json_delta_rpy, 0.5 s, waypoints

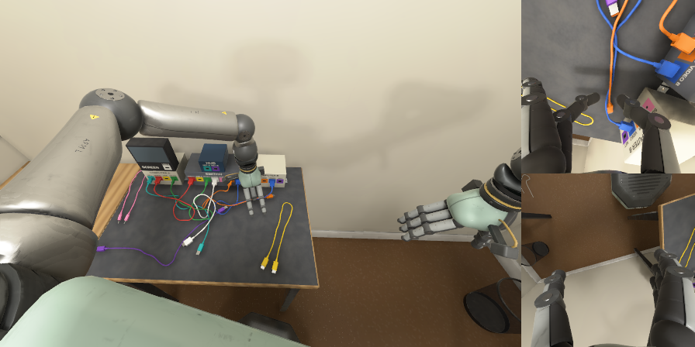R 424 -331 275, 0 0 -100, 0 100 0, 126, tips 0 -75 145, 23 74 147, 0 74 147, -23 74 147. L 569 168 76, 4 -6 -100, 88 47 1, 24, tips 0 22 145, 23 -97 134, 0 -20 147, -23 -102 130. Base. Camera 132 19 706, 64 17 -75, 25 -97 0

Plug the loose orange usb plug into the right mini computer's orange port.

{"right": {"position": {"x": 0.1, "y": 0.0, "z": 0.0}, "rotation": {"roll": 0.1, "pitch": 0.0, "yaw": 0.0}, "index": {"index_x": 0.0, "index_y": -0.1, "index_z": 0.0}, "middle": {"middle_x": 0.0, "middle_y": -0.1, "middle_z": 0.0}, "ring": {"ring_x": 0.0, "ring_y": -0.1, "ring_z": 0.0}}, "left": {"position": {"x": -7.0, "y": 17.9, "z": -26.7}, "rotation": {"roll": 0.1, "pitch": 0.2, "yaw": 1.3}, "grip": 0.10, "thumb": {"thumb_x": 0.0, "thumb_y": -3.5, "thumb_z": -0.1}, "index": {"index_x": 0.0, "index_y": -5.2, "index_z": -5.2}, "middle": {"middle_x": 0.0, "middle_y": 3.1, "middle_z": -0.3}, "ring": {"ring_x": 0.0, "ring_y": -1.0, "ring_z": -1.0}}, "base": {"forward": 0.1, "left": -0.2, "turn_left": 0.0}}
